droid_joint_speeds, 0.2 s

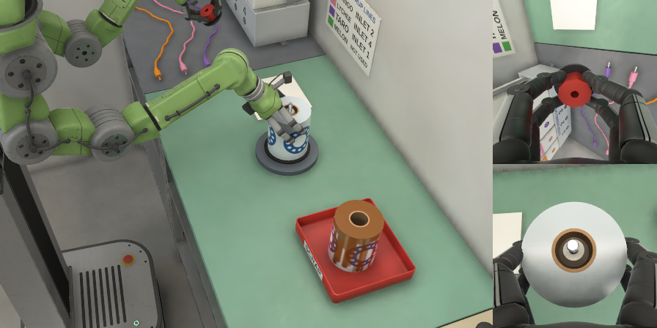R joints -17 -11 61 56 147 83 -100, 641 -68 122, 61 3 -79, 5 -100 0, 94, tips 19 -57 147, 18 54 147, -18 55 146, -18 -56 147. L joints 13 -19 57 100 130 134 122, 510 298 232, 51 12 -85, -85 -4 -52, 19, tips 19 17 145, 18 -18 145, -18 -19 145, -18 20 145. Torso joints 810. Base. Camera 271 -1090 1128, 17 66 -73, 97 -24 0

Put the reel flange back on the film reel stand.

[0.00, 0.02, -0.03, -0.02, 0.01, -0.03, 0.01, 0.37, 0.001, -0.061, 0.005, 0.000, 0.088, 0.025, 0.000, 0.088, 0.025, 0.000, -0.095, 0.026, 0.00, 0.00, 0.00, 0.00, 0.00, 0.00, 0.00, 0.97, 0.000, 0.000, 0.000, 0.000, 0.000, 0.000, 0.000, 0.000, 0.000, 0.000, 0.000, 0.000, 0.000, 0.000, 0.000, 0.00]
